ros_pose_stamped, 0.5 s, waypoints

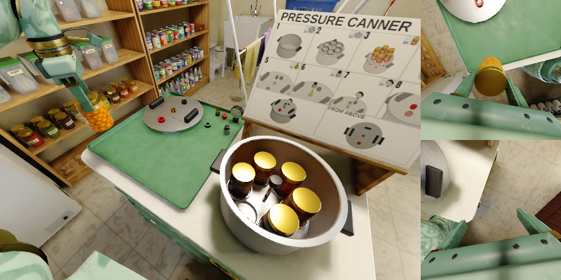R 366 -369 200, 0 1 -100, 42 -91 -1, 110. L 425 483 236, 0 0 -100, -63 -78 0, 62. Base. Head 21 46. Camera 186 29 473, 65 24 -72, 35 -94 0
right_pose: {position: {x: 0.3659, y: -0.3685, z: 0.2001}, orientation: {x: -0.976, y: -0.216, z: -0.003, w: 0.004}}
right_gripper: {position: 0.1100}
left_pose: {position: {x: 0.4248, y: 0.4829, z: 0.2363}, orientation: {x: 0.943, y: -0.334, z: 0.003, w: 0.001}}
left_gripper: {position: 0.0620}
base: {forward: 0.0000, left: 0.0000, turn_left: 0.000}
head: {pan: 0.358, tilt: 0.799}

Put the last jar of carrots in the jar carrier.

right_pose: {position: {x: 0.3657, y: -0.3688, z: 0.2001}, orientation: {x: -0.976, y: -0.216, z: -0.003, w: 0.004}}
left_pose: {position: {x: 0.4012, y: 0.2882, z: 0.2464}, orientation: {x: 0.943, y: -0.334, z: 0.000, w: 0.002}}
left_gripper: {position: 0.0520}
base: {forward: 0.0001, left: -0.0002, turn_left: 0.000}
